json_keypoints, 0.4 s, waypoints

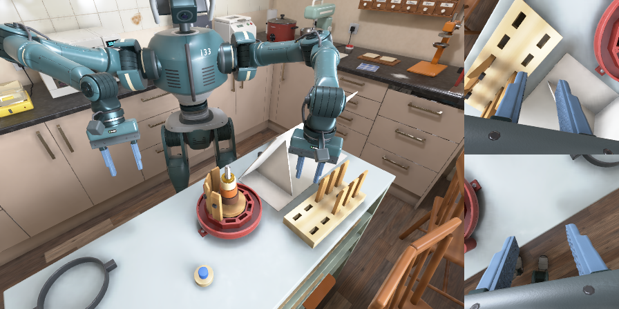R 484 -198 203, 30 6 -95, 18 -98 0, 55. L 587 268 183, 0 -1 -100, -57 -82 0, 34. Base. Camera 996 3 617, -77 13 -63, 18 98 -2
{"right": {"points": [448.3, -205.3, 317.2, 477.5, -161.1, 203.1, 491.2, -235.3, 202.8]}, "left": {"points": [586.9, 269.0, 302.8, 572.0, 246.2, 182.9, 602.8, 290.2, 182.7]}, "base": [0.0, 0.0, 0.000]}

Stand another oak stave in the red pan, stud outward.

{"right": {"points": [448.2, -205.3, 317.2, 477.4, -161.3, 203.0, 491.1, -235.4, 202.8]}, "left": {"points": [555.2, 349.1, 283.9, 531.8, 336.0, 163.9, 579.2, 361.5, 163.9]}, "base": [-0.1, 0.1, 0.000]}
